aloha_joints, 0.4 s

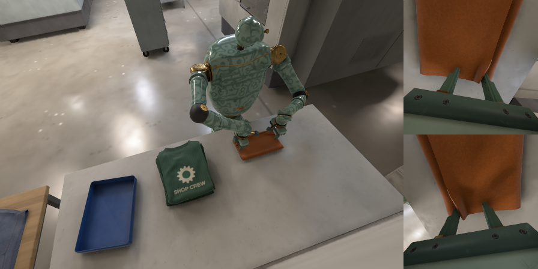R joints 102 22 -128 110 -107 64 -22, 373 -104 834, -13 1 -99, 99 -3 -13, 50. L joints 43 29 -55 111 109 -141 27, 376 139 836, -13 0 -99, -99 2 13, 50. Torso joints 324. Base. Camera 971 -475 1853, -60 13 -79, 31 95 -7
[0.758, 0.513, -0.953, 1.946, 1.907, -2.467, 0.467, 0.45, 1.785, 0.390, -2.227, 1.916, -1.870, 1.122, -0.388, 0.46, 0.324, 0.000, 0.000, 0.000]

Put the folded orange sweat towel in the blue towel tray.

[0.736, 0.556, -0.987, 2.056, 1.893, -2.450, 0.532, 0.45, 1.797, 0.398, -2.238, 2.022, -1.953, 1.119, -0.262, 0.46, 0.324, 0.000, 0.000, 0.000]
